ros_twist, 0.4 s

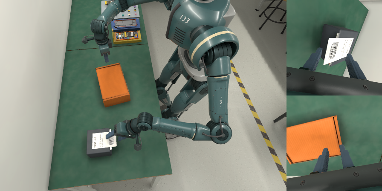R 467 -100 164, 0 2 -100, 5 -100 -2, 28. L 512 341 98, 69 -10 -72, 71 -10 69, 60. Base. Camera 454 647 952, -14 -50 -86, -97 26 0

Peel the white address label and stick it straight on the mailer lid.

right_twist: {linear: {x: 0.000, y: 0.000, z: 0.000}, angular: {x: 0.00, y: 0.00, z: 0.00}}
right_gripper: {position: 0.028}
left_twist: {linear: {x: 0.014, y: -0.003, z: 0.000}, angular: {x: 0.00, y: 0.00, z: 0.00}}
left_gripper: {position: 0.060}
cmd_vel: {linear: {x: 0.000, y: 0.000}, angular: {z: 0.000}}
